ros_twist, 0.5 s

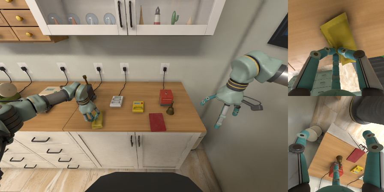R 450 -348 216, 0 0 -100, 0 100 0, 142, tips 0 -82 147, 71 41 147, -71 41 147. L 568 349 28, 1 -4 -100, 31 -95 4, 7, tips 0 14 146, 9 -5 145, -9 -6 146. Camera 113 0 592, 78 1 -63, 1 -100 0

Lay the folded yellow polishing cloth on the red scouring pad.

right_twist: {linear: {x: 0.000, y: 0.000, z: 0.000}, angular: {x: 0.00, y: 0.00, z: 0.00}}
right_gripper: {position: 0.142}
right_thumb: {thumb_x: 0.000, thumb_y: 0.000, thumb_z: 0.000}
right_index: {index_x: 0.000, index_y: 0.000, index_z: 0.000}
right_middle: {middle_x: 0.000, middle_y: 0.000, middle_z: 0.000}
left_twist: {linear: {x: 0.000, y: 0.010, z: 0.051}, angular: {x: 0.02, y: 0.02, z: -0.21}}
left_gripper: {position: 0.057}
left_thumb: {thumb_x: 0.000, thumb_y: 0.013, thumb_z: -0.002}
left_index: {index_x: 0.012, index_y: -0.009, index_z: -0.002}
left_middle: {middle_x: -0.013, middle_y: -0.009, middle_z: -0.001}
